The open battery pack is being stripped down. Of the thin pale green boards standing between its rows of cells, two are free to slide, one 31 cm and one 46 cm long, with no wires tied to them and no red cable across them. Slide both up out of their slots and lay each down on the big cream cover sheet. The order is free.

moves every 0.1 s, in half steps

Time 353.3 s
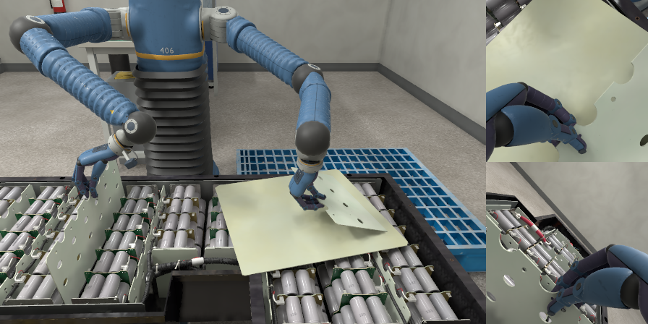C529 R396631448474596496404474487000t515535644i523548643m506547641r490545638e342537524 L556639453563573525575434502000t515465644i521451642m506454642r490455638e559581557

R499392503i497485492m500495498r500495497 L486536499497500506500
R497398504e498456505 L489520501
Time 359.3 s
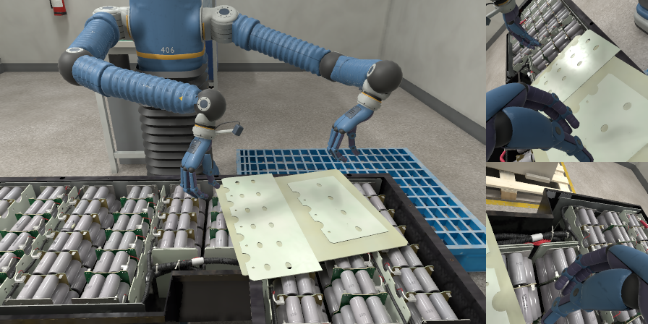C529 R476629453527596507430524433034t515517644i523566642m506566642r490567637e371562524 L579613474519598504596480522034t515483644i523434643m506434642r490433637e591577593

R435426502500492500500e441470492
R444434501500494500500e451472495
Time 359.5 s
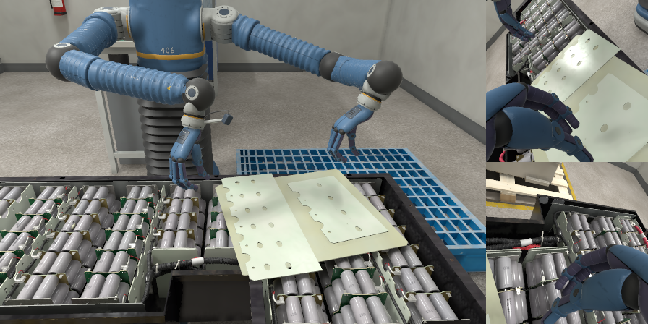C529 R469622453526596507431524431034t515517644i523566642m506566642r490567637e363558523 L579613474519598504596480522034t515483644i523434643m506434642r490433637e591577593

R458446503
R474468503503496501500
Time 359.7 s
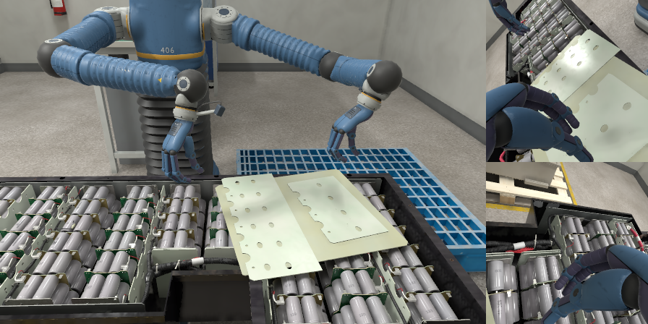C529 R466617453526596507432524431034t515517644i523566642m506566642r490567637e357555523 L579614474519598504596480522034t515483644i523434643m506434642r490433637e591577593

R487484501
R497494502500500500500
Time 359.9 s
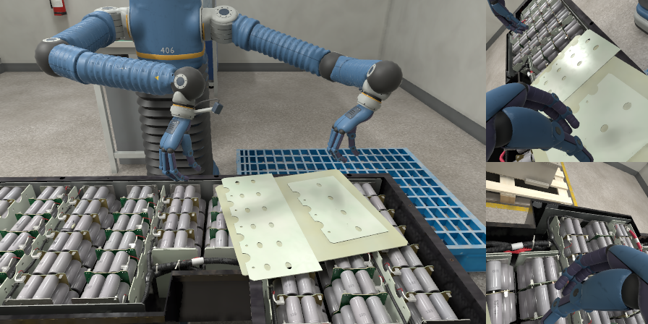C529 R465617453526596508433524430034t515517644i523566642m506566642r490567637e356554523 L579613474519598504596480522034t515483644i523434643m506434642r490433637e591577593

hold
hold
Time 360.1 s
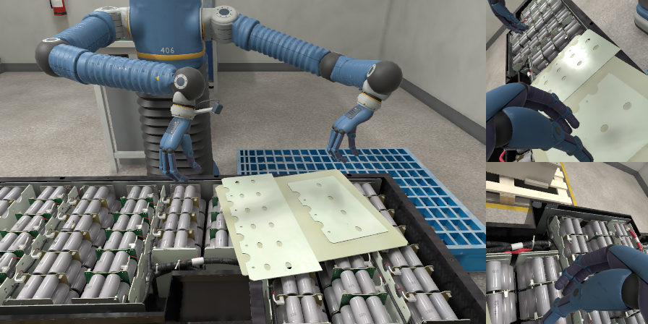C529 R465617453526596508432524430034t515517644i523566642m506566642r490567637e356555523 L579614474519598504596480522034t515483644i523434643m506434642r490433637e591577593

hold
hold
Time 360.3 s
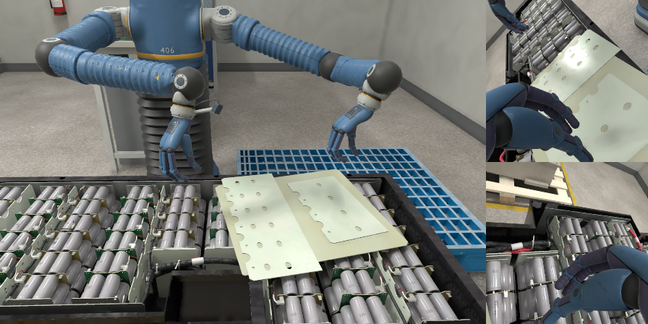C529 R465617453526596508432524430034t515517644i523566642m506566642r490567637e356554523 L579613474519598504596480522034t515483644i523434643m506434642r490433637e591577593

hold
hold
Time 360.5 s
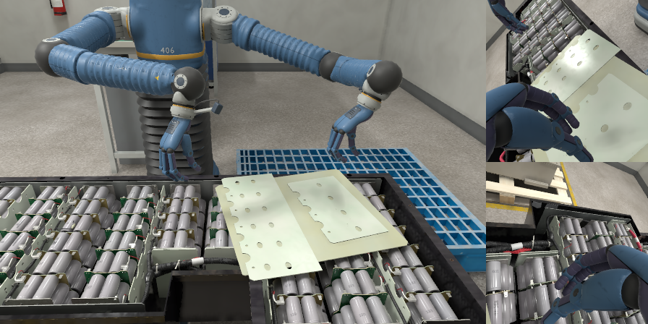C529 R465617453526596508432524430034t515517644i523566642m506566642r490567637e356554523 L579613474519598504596480522034t515483644i523434643m506434642r490433637e591577593

hold
hold
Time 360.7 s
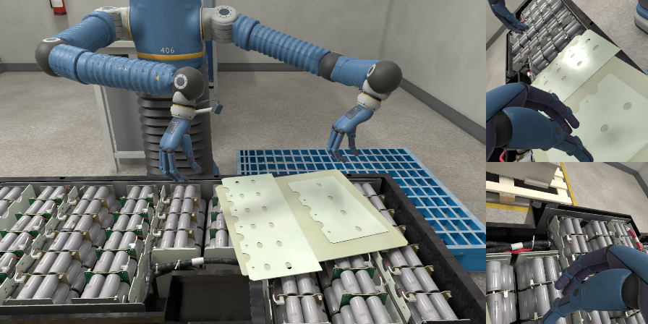C529 R465617453526596508432524430034t515517644i523566642m506566642r490567637e356554523 L579613474519598504596480522034t515483644i523434643m506434642r490433637e591577593

done
